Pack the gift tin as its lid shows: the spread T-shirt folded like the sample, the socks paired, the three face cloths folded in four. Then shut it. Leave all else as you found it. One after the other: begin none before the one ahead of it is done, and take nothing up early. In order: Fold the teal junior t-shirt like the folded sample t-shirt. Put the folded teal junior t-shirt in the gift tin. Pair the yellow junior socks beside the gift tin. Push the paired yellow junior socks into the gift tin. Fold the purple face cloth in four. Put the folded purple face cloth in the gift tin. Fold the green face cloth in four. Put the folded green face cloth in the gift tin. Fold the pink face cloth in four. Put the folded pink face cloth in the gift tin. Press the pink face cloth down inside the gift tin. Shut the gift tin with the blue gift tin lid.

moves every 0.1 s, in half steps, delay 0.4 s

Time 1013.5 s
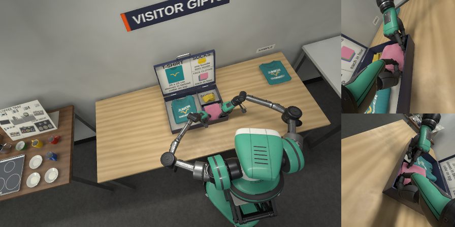C560 R551850432504600501402504482000t532583586i529611621m506541564r490537559l478537555e648806402 L506846419497600496433495426000t533422594i529391622m505460563r490463559l478463554e447801332

hold
L502500501i500500501
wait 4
L502496501i500499499
L502492501
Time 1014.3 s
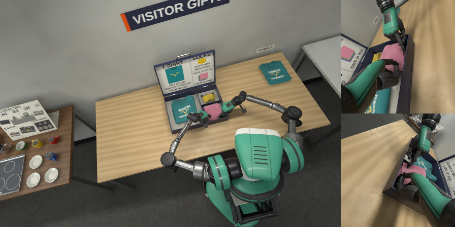C560 R551850432504600501402504482000t532583586i529611621m506541564r490537559l478537555e648806402 L506846419497600496433495426000t533422594i529391622m505460563r490463559l478463554e447801333

R504506501 L502486501
L500482500
L502482501
L503484500
L506490502
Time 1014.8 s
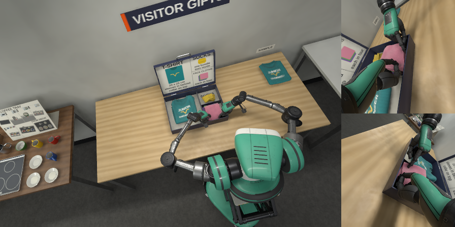C560 R551850432504600501402504482000t532583586i529611621m506541564r490537559l478537555e648806402 L506844419497600496433495426000t533422594i529390621m505460563r490463559l478463554e447800333

L509496502
L515500504
L520500507
L525500508
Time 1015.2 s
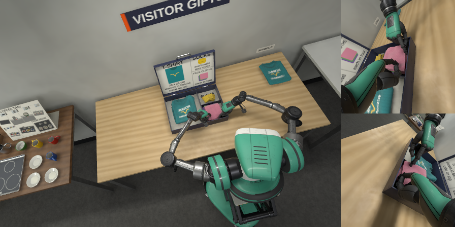C560 R551850432504600501402504482000t532583586i529611622m506541563r490537559l478537555e648806402 L506841419497600496433495426000t533422594i529390621m505460563r490463559l478463554e447800333

L523500506
L519502505
L512504505
L506506502
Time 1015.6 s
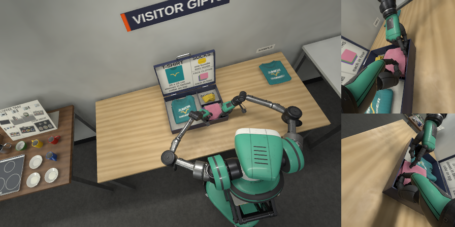C560 R551850432504600501402504482000t532583586i529611622m506541563r490537559l478537555e648806402 L510841420497600496433495426000t533422594i529390621m505460563r490463559l478463554e448800336

L502510501
L502514501
L500518500
L500520500
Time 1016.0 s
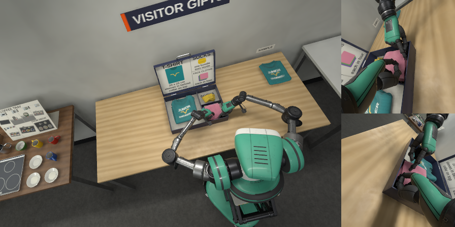C560 R551850432504600501402504482000t532583586i529611622m506541563r490537559l478537555e648806402 L513842421497600496433495426000t533422594i529390621m505460563r490463559l478463554e449801338

L500518500
L502514501
L502510501
hold
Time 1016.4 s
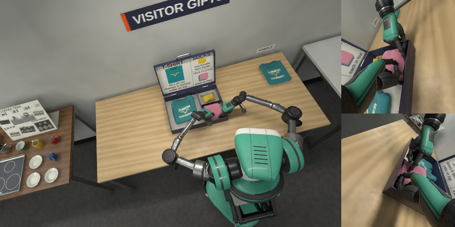C560 R551850432504600501402504482000t532583586i529611622m506541563r490537559l478537555e648806402 L513846421497600496433495426000t533422594i529390621m505460563r490463559l478463554e449802338

Li501501501
L501502498
Li501502501
hold
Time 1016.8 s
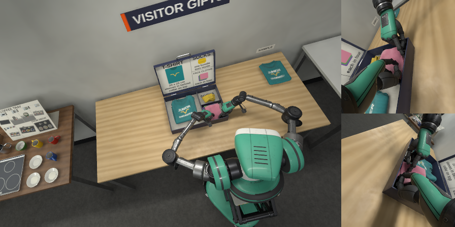C560 R551850432504600501402504482000t532583586i529611622m506541563r490537559l478537555e648806402 L513848421497600497433495426000t533422594i528389621m505460563r490463559l478463554e449802338

L502502501i500502500
L502504501
L502506501
Li500502501
hold
L500502500
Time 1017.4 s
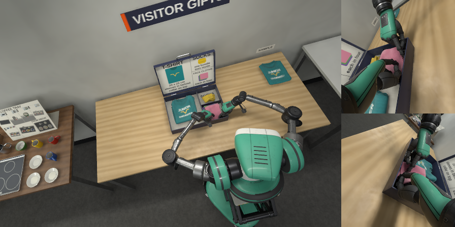C560 R551850432504600501402504482000t532583586i529611622m506541563r490537559l478537555e648806402 L513848421497600497433496426000t533422594i529390621m505460563r490463559l478463554e449803338

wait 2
L500504500i499503501
L500506500
hold
Li500503501
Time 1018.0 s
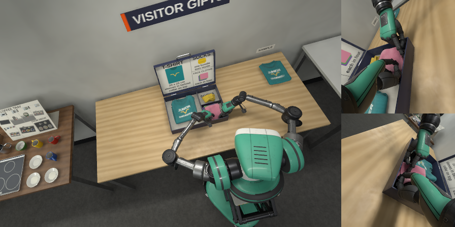C560 R551850432504600501402504482000t532583586i529611622m506541563r490537559l478537555e648806402 L513848421497600497433496426000t533422594i529390621m505460563r490463559l478463554e449803337

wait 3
L497504500e499492502
L493504499
R504506501 L491504498
L490502497
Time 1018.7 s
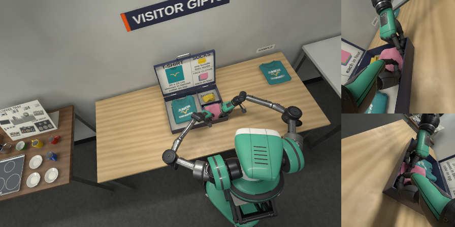C560 R551850432504600501402504482000t532583586i529611621m506541563r490537559l478537555e648806402 L513849421497600497433496426000t533422594i529390621m505460563r490463559l478463554e449803337

L488502498i499505502
L488502498
L490502499
L491502498
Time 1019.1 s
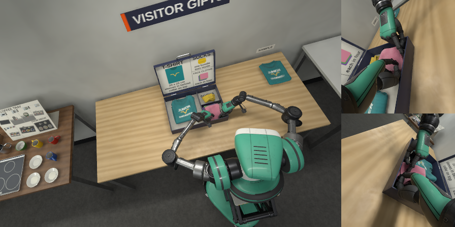C560 R551850432504600501402504482000t532583586i529611621m506541563r490537559l478537555e648806402 L512849421497600497433496426000t533422594i529389621m505460563r490463559l478463554e448802336

L488502498
L488502498i498506502
L488502498
L488502498
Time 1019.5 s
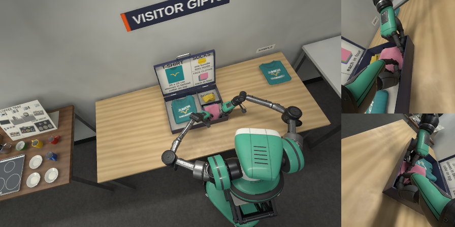C560 R551850432504600501402504482000t532583586i529611621m506541563r490537559l478537555e648806402 L510849420497600497433496426000t533422594i530389621m505460563r490463559l478463554e448802335

L488502498
L490502499t500501501
hold
Li497505502
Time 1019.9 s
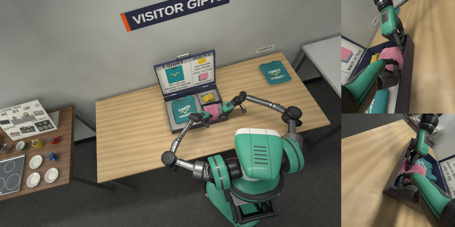C560 R551850432504600501402504482000t532583586i529611621m506541563r490537559l478537555e648806402 L508849420497600497432496426000t532422594i529390621m505460563r490463559l478463554e447802334

hold
hold
hold
hold
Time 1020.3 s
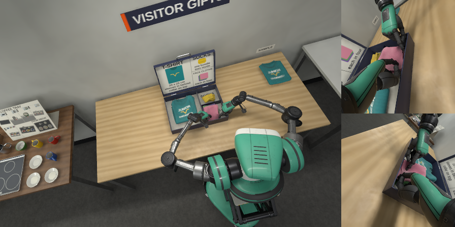C560 R551850432504600501402504482000t532583586i529611621m506541563r490537559l478537555e648806402 L507849419497600497432496426000t532422594i529390622m505460563r490463559l478463554e447801333

L497500500
L497494500
L497488500t501500501
L497484500
L500482500t500499500
L500478500i499502500
L502478501i500500499
L502478501
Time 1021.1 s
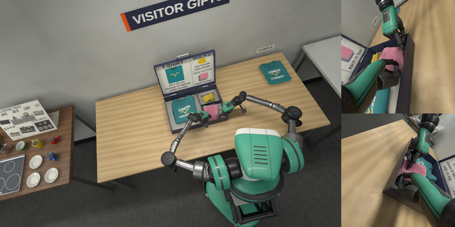C560 R551850432504600501402504482000t532583586i529611622m506541563r490537559l478537555e648806402 L507847419497600496432495426000t533422595i528392622m505460563r490463559l478463554e447801333

L502478501i501497499
L500476500i501497499
L500480500i501497500
L502484501i501498500
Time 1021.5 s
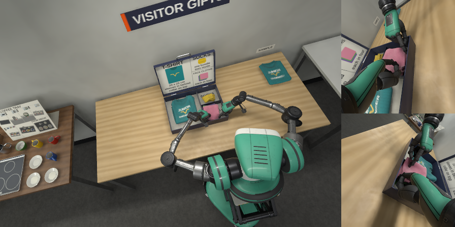C560 R551850432504600501402504482000t532583586i529610622m506541563r490537559l478537555e648806402 L506843419497600496433495426000t533422595i527394622m505460563r490463559l478463554e447800334

L502488501
L502492501
L500496500
hold
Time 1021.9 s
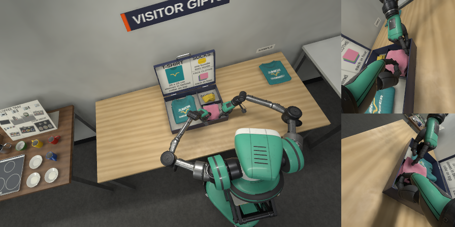C560 R551850432504600501402504482000t532583586i529610622m506541563r490537559l478537555e648806402 L506838419497600496433495426000t533422595i528390621m505460563r490463559l478463554e447799334

hold
hold
R504502501 L497494500
R504494501 L493488502500498500500
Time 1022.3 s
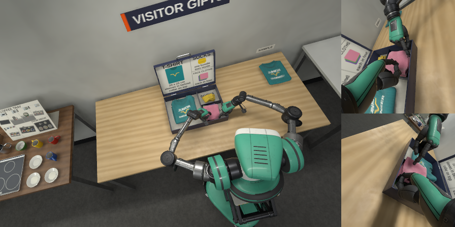C560 R551850432504600501402504482000t532583586i529610622m506541563r490537559l478537555e648806402 L506837419497600496433495426000t533422595i529390621m505460563r490463559l478463554e447798334

R503484500 L486482504500496500500
R500474500 L481476505500496500500
R500470500 L475472502500496500500
R498468499 L475472502500494500500
R500468500 L477474502499494502500
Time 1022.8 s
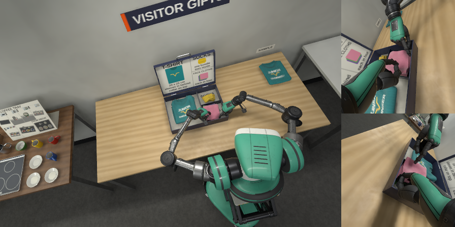C560 R552849432504600501402504482000t532583586i529610622m506541564r490537559l478537555e648806402 L505835420497600496434495425000t533422595i529390621m505460563r490463559l478463554e447798334

R500470500 L483478502499494502500
R501476498 L489484501500494500500
R500478497499502502500 L492492501
R500478500500506500500 L496496499500498500500
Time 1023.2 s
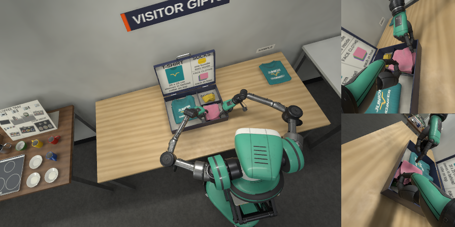C560 R552842432504600501402504482000t532583586i529610622m506541564r490537559l478537555e648803402 L500829420497600496437495423000t533422595i529390621m505460563r490463559l478463554e447796333

R502480501500510500500
R503482503500512500500e507484498
R503482503500512500500
R505480504500512500500
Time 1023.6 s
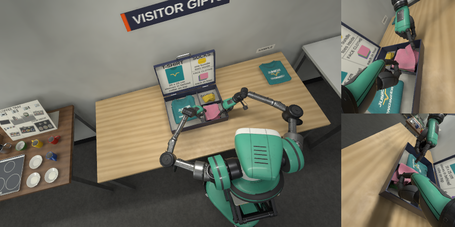C560 R552837432504600501401504484000t532583586i529610622m506541564r490537559l478537555e648802402 L498827421497600496439495421000t533422595i529390621m505460563r490463559l478463554e446796332

R506484505500512500500
R506484508500512500500
R506484508500510497500
R509484508500510497500
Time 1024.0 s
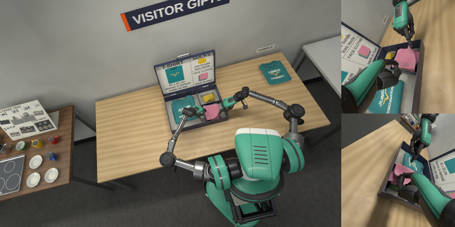C560 R553834433504600500400504492000t532583586i529610622m506541564r490537559l478537555e650799402 L498827420497600496439495421000t533422595i529390621m505460563r490463559l478463554e446795332

R509484508500512500500
R511486509500512500500
R509488511500512500500
R511488512500512500500
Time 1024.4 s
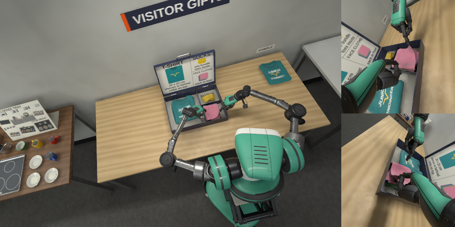C560 R554830435505600500400505501000t532583586i529610622m506541564r490537559l478537555e651797402 L498827420497600496439495421000t533422595i529390621m505460563r490463559l478463554e446795332

R511490512500512500500
R514492512500512500500
R513494513501512498500
R511494512501510498500
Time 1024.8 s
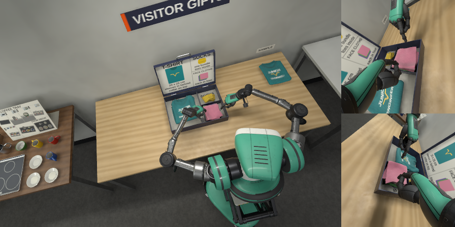C560 R556828437505600499401505510000t532583586i529610622m506541564r490537559l478537555e652796401 L498827420497600496439495421000t533422595i529390621m505460563r490463559l478463554e446795332

R509496511500508500500
R508498506500506500500
R506498505500504500500
hold
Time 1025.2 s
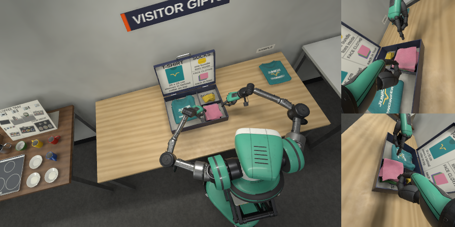C560 R559826440505600499402505518000t532583586i529610622m506541564r490537559l478537555e654795400 L498827420497600496439495421000t533422595i529390621m505460563r490463559l478463554e446795332

hold
hold
hold
hold
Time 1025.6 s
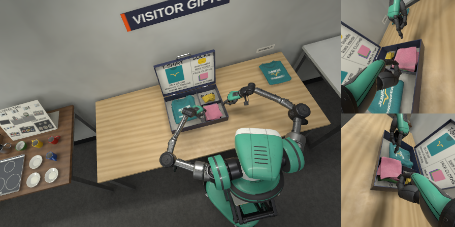C560 R560826441505600499402505521000t532583586i529610622m506541564r490537559l478537555e655795400 L498827420497600496439495421000t533422595i529390621m505460563r490463559l478463554e446795332

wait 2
R494502498
R488506498
R480510499500500497500
R474512497500498497500
R467512496
R467514496500498500500e475498511
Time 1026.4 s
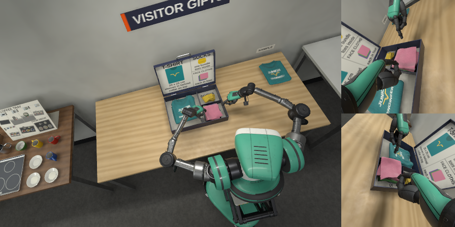C560 R559827441505600499402505521000t532583586i529610622m506541564r490537559l478537555e654795401 L498827420497600496439495421000t533422595i529390621m505460563r490463559l478463554e446795332

R465516495498498499500e473496511
R464516496500496497500
R464514496
R465516495501498498500
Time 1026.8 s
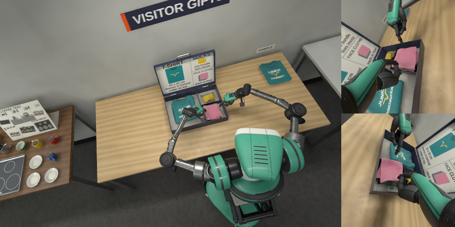C560 R553829440506600499402507520000t532583586i529610622m506541564r490537559l478537555e649795403 L498827420497600496439495421000t533422595i529390621m505460563r490463559l478463554e446795332

R470514496500498500500
R474512497500498500500
R483508499
R488506498
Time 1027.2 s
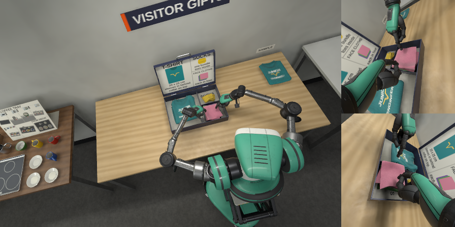C560 R545833439508600499402508518000t532583586i529610622m506541564r490537559l478537555e642796405 L498827420497600496439495421000t533422595i529390621m505460563r490463559l478463554e446796332

R493502499
hold
hold
hold
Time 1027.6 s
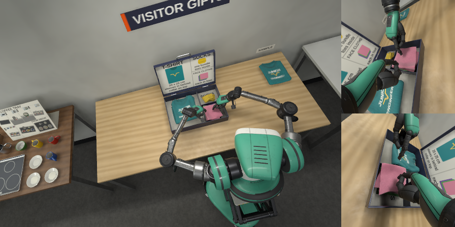C560 R541835439508600499402508517000t532583586i529610622m506541564r490537559l478537555e638796405 L498827420497600496439495421000t533422595i529390621m505460563r490463559l478463554e446796332

R501502498
R501504498
R500508500
R500512500
R500514500
R500516500
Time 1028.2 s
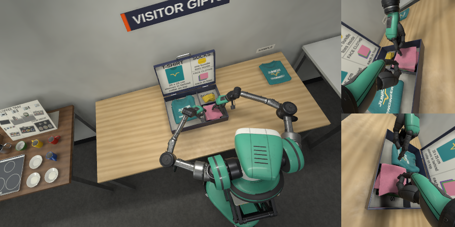C560 R540835439508600499402508517000t532583586i529610622m506541564r490537559l478537555e638797406 L498827420497600496439495421000t533422595i529390621m505460563r490463559l478463554e446796332

R500516500
R501516498
R501516498
R500516500
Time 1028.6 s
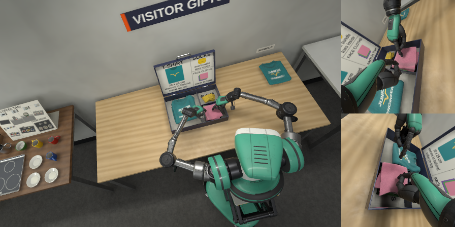C560 R540838439508600499402508517000t532583586i529610622m506541564r490537559l478537555e638798405 L498827420497600496439495421000t533422595i529390621m505460563r490463559l478463554e446796332

R500514500
R500512500
R501510498
R501506498
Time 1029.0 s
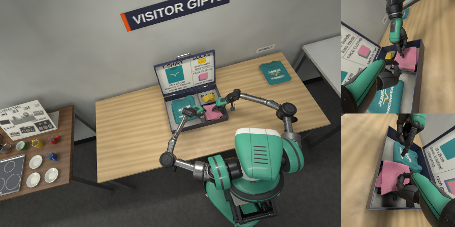C560 R540842439508600499402508517000t532583586i529610622m506541564r490537559l478537555e639800405 L498827420497600496439495421000t533422595i529390621m505460563r490463559l478463554e446796332

R500504500
R500502500
R500500500500498497500
hold
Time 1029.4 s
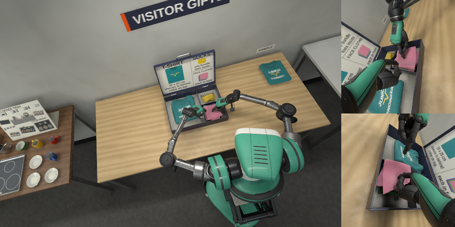C560 R540844439508600499402508517000t532583586i529611621m506541564r490537559l478537555e639801405 L498827420497600496439495421000t533422595i529390621m505460563r490463559l478463554e446796332

hold
R503500500500500500500
hold
R503502503
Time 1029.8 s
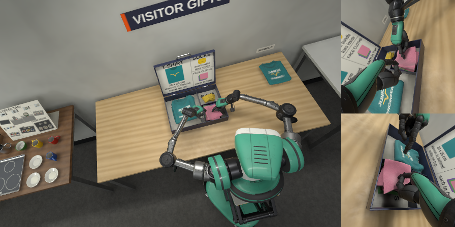C560 R540844439509600499402509516000t532583586i529611621m506541564r490537559l478537555e638801405 L498827420497600496439495421000t533422595i529390621m505460563r490463559l478463554e446796332

R505502504
R506500505
R508500506
R506500508
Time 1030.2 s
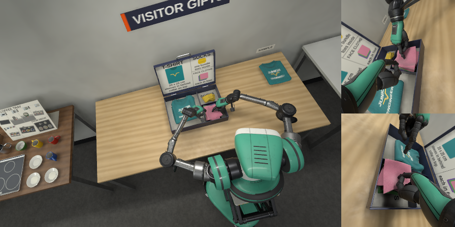C560 R541844439508600499402509516000t532583586i529611621m506541564r490537559l478537555e639801405 L498827420497600496439495421000t533422595i529390621m505460563r490463559l478463554e446796332

R506500508
R506500505
R505500504
R503500503
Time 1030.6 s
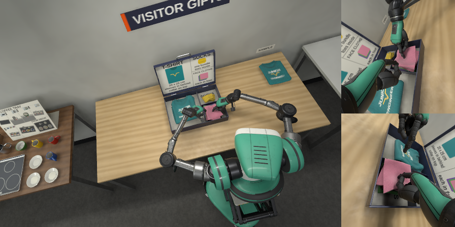C560 R542844440508600499402509516000t532583586i530611621m506541564r490537559l478537555e639801405 L498827420497600496439495421000t533422595i529390621m505460563r490463559l478463554e446796332

R503500503
hold
hold
hold
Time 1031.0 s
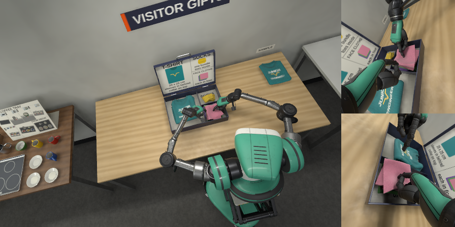C560 R543844441508600499402509516000t532583586i530611621m506541564r490537559l478537555e640801405 L498827420497600496439495421000t533422595i529390621m505460563r490463559l478463554e446796332

R500494500e500490500
R500486500
R500478500
R501476498
R500470500
